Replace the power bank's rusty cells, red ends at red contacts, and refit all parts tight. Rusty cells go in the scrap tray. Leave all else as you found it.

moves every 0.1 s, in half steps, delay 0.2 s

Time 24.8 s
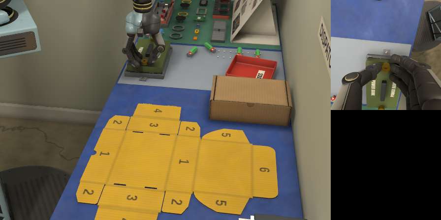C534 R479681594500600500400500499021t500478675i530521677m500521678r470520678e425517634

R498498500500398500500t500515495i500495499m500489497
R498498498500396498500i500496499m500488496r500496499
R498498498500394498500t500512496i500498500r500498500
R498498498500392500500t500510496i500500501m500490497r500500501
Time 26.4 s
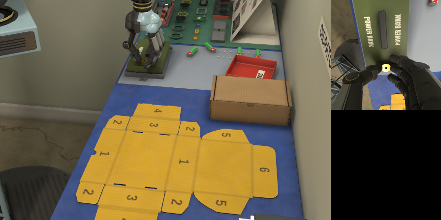C534 R479681594500600500600500493019t500479676i530517677m500521678r470516677e437503593

R502500498500382500500t500503499m500496499
R500500498500384500500t500504499m500495499
R500500500500384500500
R502500500500384502500
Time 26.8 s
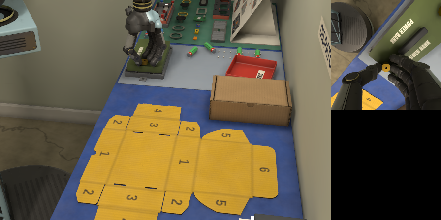C534 R479681594500600500573500568020t500478676i530519677m500521679r470518678e439503583

R502500500500382502500
R500500498500382500500
R500500500500384500500t500503499e510504458
R500500500500384500500i500501500m500496499r500501500
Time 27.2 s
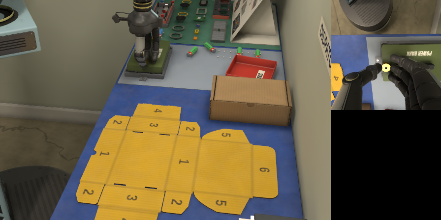C534 R479681594499600500501500600020t500478676i530519678m500521679r470518678e442503574

R500502500500384500500t500502500
R500500500500384500500
R500500500500384500500
R500500500500382500500
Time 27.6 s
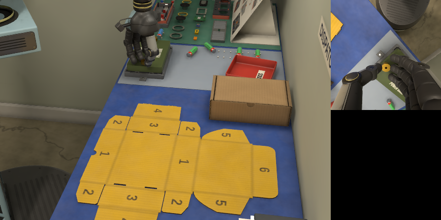C534 R479681594500600500428500570020t500478676i530519678m500521679r470519678e444505565

R498502500500382500500t500502499
R498502500500386502500
R500502500500388502500t500501499i500501500m500497499r500501500
R500502500500390500500t500502499m500497499
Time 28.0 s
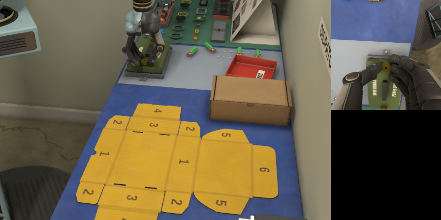C534 R479681594500600500400500495021t500477676i530520678m500521679r470519678e447508553

R500500500500392500500t500503499i500500501m500496499r500500499
R498500500500416500500t500506498i500498499m500494498r500498499
R500502498500456500500t500508498i500497499m500493498r500497499
hold
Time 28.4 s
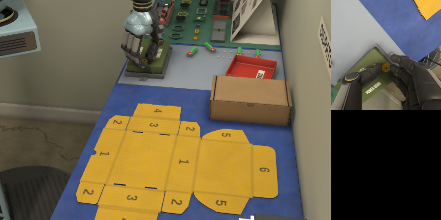C534 R479681594500600500430500428021t500477676i530520678m500521679r470519677e450512542

hold
Rt500506498m500494498
Rt500504499m500496499
R498500500t500502500m500499500
